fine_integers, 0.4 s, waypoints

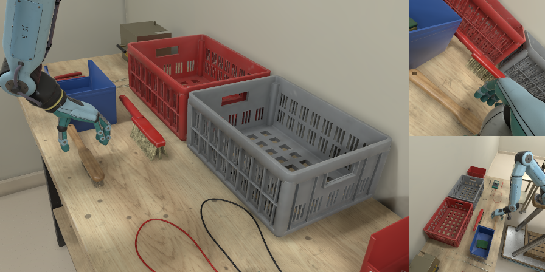R 579 205 68, 0 0 -100, 100 9 0, 71, tips 15 4 124, 21 89 125, 4 90 125, -13 90 121, -26 86 110. Camera 384 -654 601, 46 72 -51, 86 -51 5
57922,20526,6754,21171,23145,-25,7060,1486,411,12417,2110,8906,12496,385,9035,12487,-1282,8997,12120,-2638,8595,11004

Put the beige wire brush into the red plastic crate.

58012,20533,3754,21168,23137,-6,3797,1489,2181,12420,2109,7109,12497,386,7247,12518,-1281,7171,12122,-2707,7585,10934
